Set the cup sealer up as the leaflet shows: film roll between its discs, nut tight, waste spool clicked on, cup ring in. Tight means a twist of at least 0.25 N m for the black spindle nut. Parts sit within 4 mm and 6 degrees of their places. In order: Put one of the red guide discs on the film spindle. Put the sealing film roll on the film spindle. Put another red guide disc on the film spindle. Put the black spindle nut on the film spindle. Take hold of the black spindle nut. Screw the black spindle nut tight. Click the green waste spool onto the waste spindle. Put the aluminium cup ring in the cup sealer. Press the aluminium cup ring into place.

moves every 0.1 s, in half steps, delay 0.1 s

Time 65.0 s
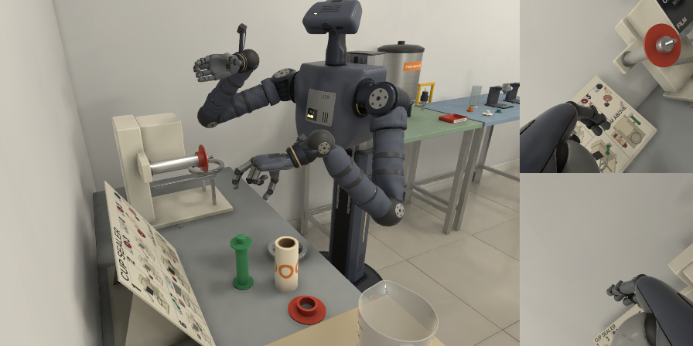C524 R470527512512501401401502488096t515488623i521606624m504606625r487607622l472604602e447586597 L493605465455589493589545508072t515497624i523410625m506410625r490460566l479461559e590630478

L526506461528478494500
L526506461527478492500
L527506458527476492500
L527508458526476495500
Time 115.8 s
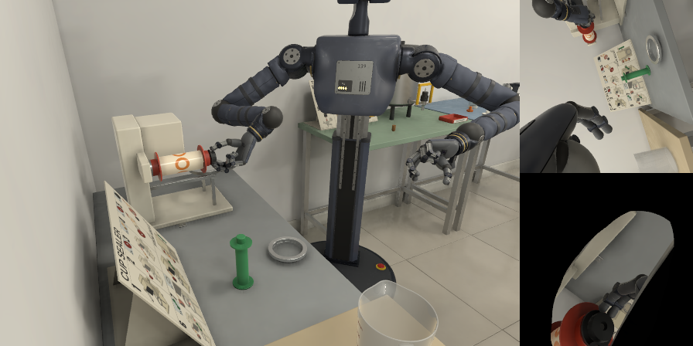C524 R462598512409500457498600504037t515521625i523573625m507574625r490540566l479539560e462581592 L609596461469535412595512471058t515490624i524417625m507417625r490460566l479461559e710571543

Rt500504500i500496500m499500500
Rt500505500i500496500
Rt500501500i500499500m500499500
R499500498492500495500t500506498i500498499m500496499l500500499
R500502500479500489500t501510498i499496499m500494499r500500497l501500497
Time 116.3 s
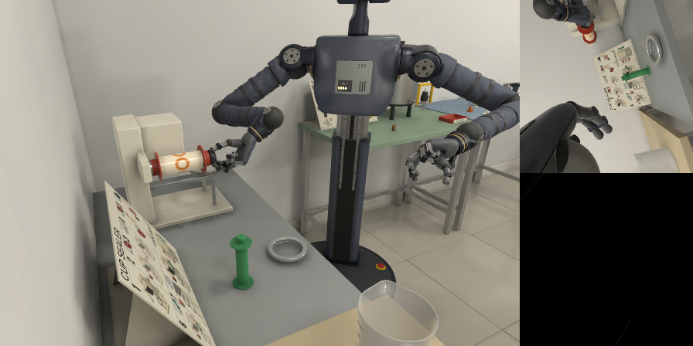C524 R462597513409500458498600505032t515524625i524570626m506572625r490540566l479539560e462581590 L609596462469535412595512471058t515490624i524417625m507417625r490460566l479461559e710571543

R498502501455500480500t501512497i499494499m500495498
R498502501431500468500t502513497i499494499r500500497l501501497
R498500501414500461500t502515496i499494499m500495499r500500497l501500497
R498500501406498457500t503517495i499493498m500494498l500500498
